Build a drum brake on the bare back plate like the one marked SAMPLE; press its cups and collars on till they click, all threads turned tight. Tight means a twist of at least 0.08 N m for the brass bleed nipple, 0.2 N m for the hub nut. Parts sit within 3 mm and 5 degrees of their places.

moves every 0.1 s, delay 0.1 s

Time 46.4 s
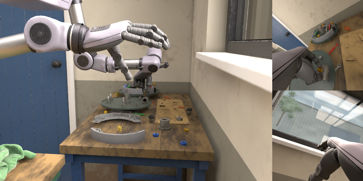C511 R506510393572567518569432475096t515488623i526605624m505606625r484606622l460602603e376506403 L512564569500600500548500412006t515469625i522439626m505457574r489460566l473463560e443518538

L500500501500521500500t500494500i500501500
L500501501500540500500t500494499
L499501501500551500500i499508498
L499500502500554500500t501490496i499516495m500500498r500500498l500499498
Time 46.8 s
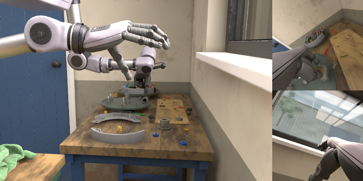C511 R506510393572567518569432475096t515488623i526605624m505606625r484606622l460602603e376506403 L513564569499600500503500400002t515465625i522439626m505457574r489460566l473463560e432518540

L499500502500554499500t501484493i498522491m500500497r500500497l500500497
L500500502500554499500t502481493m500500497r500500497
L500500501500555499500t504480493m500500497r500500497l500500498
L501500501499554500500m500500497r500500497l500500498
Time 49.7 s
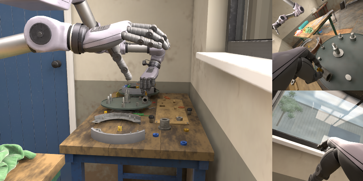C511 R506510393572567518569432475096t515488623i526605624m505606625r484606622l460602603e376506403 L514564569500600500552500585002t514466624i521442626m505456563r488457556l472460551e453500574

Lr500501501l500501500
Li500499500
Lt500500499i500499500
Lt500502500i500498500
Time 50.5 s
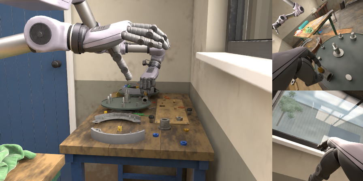C511 R506510393572567518569432475096t515488623i526605624m505606625r484606622l460602603e376506403 L514565569500600500552500585011t514472624i522435626m505456567r488459560l473462554e453500574

Lm500500505l500500504
L500500500500498500500r500500503
L500500501500480500500m500500502
L500500502500458500500r500500501l500500501
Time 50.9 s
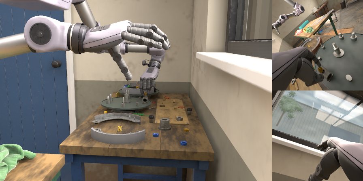C511 R506510393572567518569432475096t515488623i526605624m505606625r484606622l460602603e376506403 L514565569500600500549500587012t515472624i522434626m505456573r489460565l473462559e453500574

L498500503500444500500
L499500502500441500500
L499500501500442499500
L500500501500445499500
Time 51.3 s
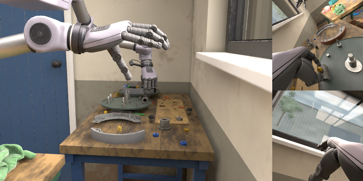C511 R506510393572567519569432475096t515488623i526605624m505606625r484606622l460602603e376506403 L514565570499600501466498594012t515472624i522434626m505457574r489460566l473462559e435485591

L499500501499448499500
L499500500499454498500
L499499499499457498500
L499499498500457498500
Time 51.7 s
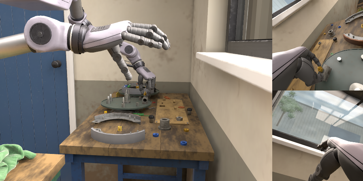C511 R506510393572567518569432475096t515488623i526605624m505606625r484606622l460602603e376506403 L513565571499600500414499551012t515472624i522434626m505457574r489460566l473462559e422480593

L499499498500457499500
L499500498500454499500
L499500500501449499500
L499500499501443499500
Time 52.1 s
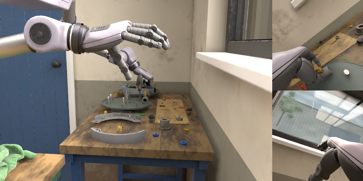C511 R506510393572567518569432475096t515488623i526605624m505606625r484606622l460602603e376506403 L513565570499600499400499499012t515472624i522434626m505457574r489460566l473462559e413489584

L499500498501440499500
L500499499501440500500
L500499499501440500500
L500500498501441500500
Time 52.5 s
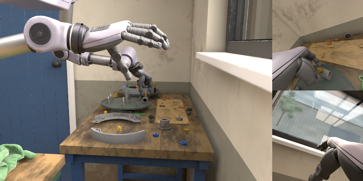C511 R506510393572567518569432475096t515488623i526605624m505606625r484606622l460602603e376506403 L513565570500600499442499419012t515472624i522434626m505457574r489460566l473462559e416511553

L499500498501441501500
L500499497501440501500
L501499498501440501500
L501499498501448501500
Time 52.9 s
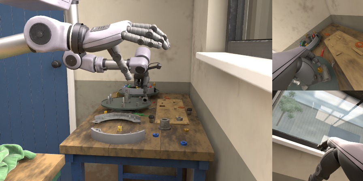C511 R506510393572567518569432475096t515488623i526605624m505606625r484606622l460602603e376506403 L512565569501600499521499402012t515472624i522434626m505457574r489460566l473462559e435518539

L500499499501468501500
hold
L499500500500498501500
L500500500
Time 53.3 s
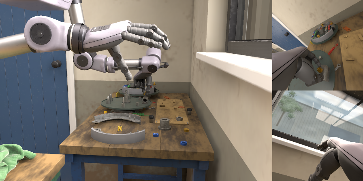C511 R506510393572567518569432475096t515488623i526605624m505606625r484606622l460602603e376506403 L512565569500600500547500412012t515472624i522434626m505457574r489460566l473462559e443518538

hold
Lt500498500i500504500
Lt500495500i500506500
Li500506500
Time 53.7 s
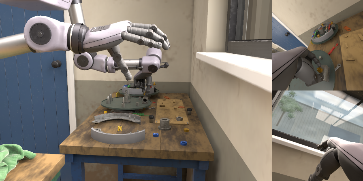C511 R506510393572567518569432475096t515488623i526605624m505606625r484606622l460602603e376506403 L512565569500600500548500412008t515470624i522438626m505457574r489460566l473462559e443518538

Lt500496500i500506499
Lt500496500i500502499
Lt500496500
Lt500497499i499506498
Lt501491497i499514496m500500498r500500498l500500498
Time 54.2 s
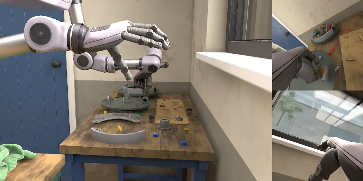C511 R506510393572567518569432475096t515488623i526605624m505606625r484606622l460602603e376506403 L513565569500600500548500412003t515466625i522440626m505457574r489460566l473462559e443518538

Lt501485494i498520492m500500497r500500497
Lt502483494m500500497r500500497l500500497
Li499519492m500500497r500500497
Lt504483494m500500497r500500497l500500498
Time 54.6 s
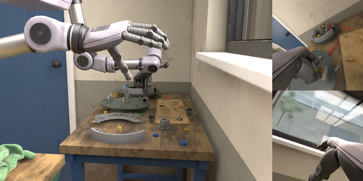C511 R506510393572567518569432475096t515488623i526605624m505606625r484606622l460602603e376506403 L512565569500600500548500412001t514465624i521442625m505456570r489460562l473462556e443518538

L500500499500506500500m500500497r500500497l500500498
L500500500500525500500m500500497r500500497l500500498
L499501501500543500500
L499501501500552500500m500500497r500499497l500499498
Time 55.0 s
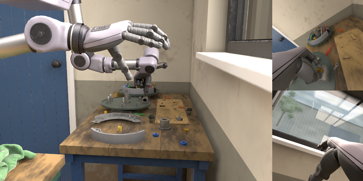C511 R506510393572567518569432475096t515488623i526605624m505606625r484606622l460602603e376506403 L513565569500600500527500404001t514465624i521442625m505456567r489460559l473462554e440518538

L500500501500554500500
L500500501500555500500
L500500501500555499500t505483494m500499498r500498499l500499498
L500500501499555499500
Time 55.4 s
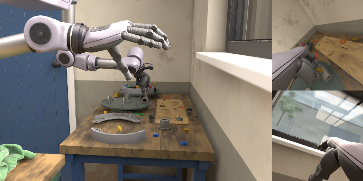C511 R506510393572567518569432475096t515488623i526605624m505606625r484606622l460602603e376506403 L513565570499600501445500417001t514465624i521443625m505456564r488458556l473461552e417513551

L501500501499554500500
L501500501499554500500
L501500501499550499500
L501500500499537499500
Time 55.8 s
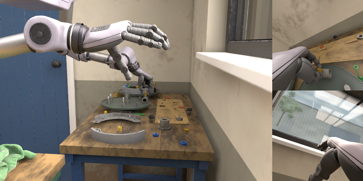C511 R506510393572567519569432475096t515488623i526605624m505606625r484606622l460602603e376506403 L513565570499600501403500477002t514466624i521443625m505455563r488457556l472461551e410497574

L501500500499524499500
L501500500499519500500
L500500501500518500500t505486495i499515494l500499500
L501500500500517500500t504490497i499510496
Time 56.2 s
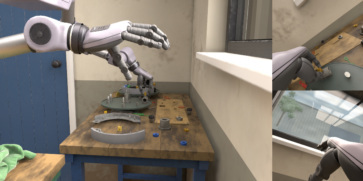C511 R506510393572567518569432475096t515488623i526605624m505606625r484606622l460602603e376506403 L513565570500600500400500507002t515466624i521443625m505455563r488457556l472460551e413490583

L501500500500519500500t504487496i499513495
L501500500500527500500t502491498i499508498
L501501500500536500500
L501501500500540501500i499509497
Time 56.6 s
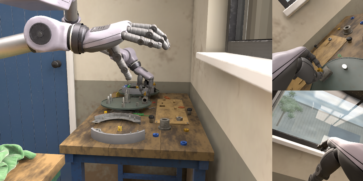C511 R506510393572567518569432475096t515488623i526605624m505606625r484606622l460602603e376506403 L514565570500600501410500543003t516467624i521442626m505455563r488457556l472460551e419482591

L501501500500542501500t502489497i499510496
L501501500500543501500t502487496i499512495
L501500499499547500500t501485495i499514494
L501500499499552500500t501484494i499516493
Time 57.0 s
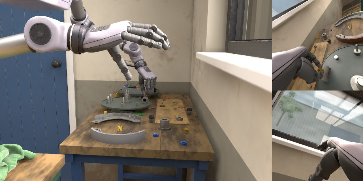C511 R506510393572567518569432475096t515488623i526605624m505606625r484606622l460602603e376506403 L514565570500600501452499588002t516466624i521442626m505455563r488457556l472460551e432481593

L501500498499554501500t502483494i499518493
L501501498500554501500t502483494i498519492
L500501498500553501500t503483494
L500501498501551501500
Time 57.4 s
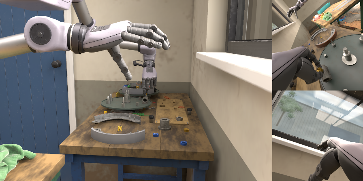C511 R506510393572567518569432475096t515488623i526605624m505606625r484606622l460602603e376506403 L514565569501600499525500597002t515465624i521442626m505455563r488457556l472460551e447495581

L500500498501533501500
L500500499501513501500
hold
L500501500501501501500t503485495i499516494
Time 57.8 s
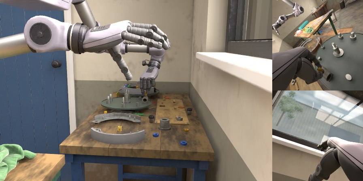C511 R506510393572567518569432475096t515488623i526605624m505606625r484606622l460602603e376506403 L514565569501600499552500585002t515466624i521442626m505455563r488457556l472460551e453500574

hold
Lt503484495i499517493
Lt503482494i499519492
Lt502486495i499514494
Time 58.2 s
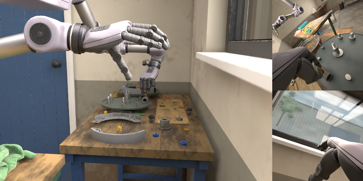C511 R506510393572567518569432475096t515488623i526605624m505606625r484606622l460602603e376506403 L514565569500600500553500585002t515466624i521442626m505455563r488457556l472460551e454500573

Lt501495499i500505499
Lt500501500i500499500
hold
Lt500501500i500499500
hold
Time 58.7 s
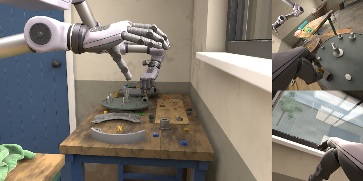C511 R506510393572567518569432475096t515488623i526605624m505606625r484606622l460602603e376506403 L514565569500600500553500585005t515467624i522440626m505455563r488457556l472460551e454500573

Lt500503500i500497500
Lt500505500i500494499m500501503r500501503l500501502
Lm500501507r500501505l500501504
Lt500502500i500497500m500502507r500501505l500501504
